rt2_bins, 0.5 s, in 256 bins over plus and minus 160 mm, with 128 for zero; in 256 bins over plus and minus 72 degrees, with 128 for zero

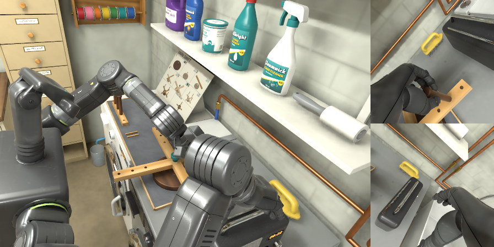R 438 -401 333, 0 0 -100, 100 0 0, 96, tips 15 -12 123, 21 106 124, 4 106 125, -13 107 122, -28 104 102. L 489 -139 180, -4 2 -100, -96 27 4, 8, tips 16 -37 125, 22 -61 122, 4 -60 120, -10 -40 66, -21 -39 60. Base. Camera 167 -611 762, 41 72 -57, 89 -44 8

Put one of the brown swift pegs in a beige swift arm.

0 128 128 128 128 128 128 0 128 128 128 128 128 128 128 128 128 128 128 128 128 128 128 128 128 121 128 128 128 255 128 128 128 128 128 128 128 128 128 128 128 128 128 128 128 128 128 128
